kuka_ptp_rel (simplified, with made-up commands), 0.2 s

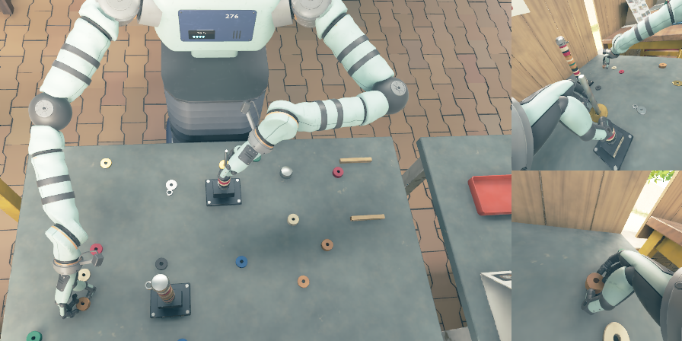R joints 66 48 -72 48 62 -31 94, 717 -357 4, 30 36 -88, 77 -64 0, 19, tips 13 17 91, 14 61 92, 5 37 63. L joints 71 54 -61 123 78 -61 82, 432 2 177, -24 -40 -88, -87 50 0, 16, tips 15 -19 91, 14 -58 92, 5 -37 56. Torso joints 213. Base. Camera 899 -54 1142, -42 13 -90, 9 99 10

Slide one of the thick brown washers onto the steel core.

R: GRIP(17.4)
R: SET_index({index_x 0.6, index_y -1.3, index_z 0.0})
L: PTP_REL {A1 -3.43, A2 -1.20, A3 -1.07, A4 -1.15, A5 -4.21, A6 1.92, A7 -1.52}
L: GRIP(1.2)
